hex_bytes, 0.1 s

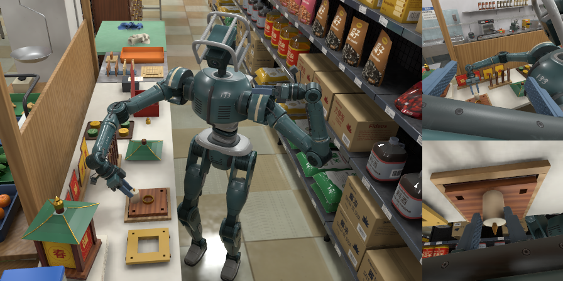R -307 1068 1210, 57 82 6, -22 8 97, 36. L 195 606 1290, -98 7 21, 22 32 92, 110. Base. Camera 1154, 2 55 84, 100 -4 0

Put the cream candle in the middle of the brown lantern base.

7FF7FE8077F480480765A800800800800800800000800800800
